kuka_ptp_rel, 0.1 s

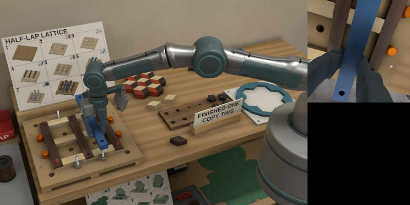R joints -64 72 37 0 71 -116, 370 690 116, 0 -1 -100, 1 -100 1, 29. Torso joints 298. Base. Camera -690 975 1077, 72 -34 -60, -41 -91 2

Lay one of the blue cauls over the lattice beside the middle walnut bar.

PTP_REL {A1 -0.03, A2 -0.33, A3 0.81, A4 -0.04, A5 -0.67, A6 -0.20}
GRIP(0.0)
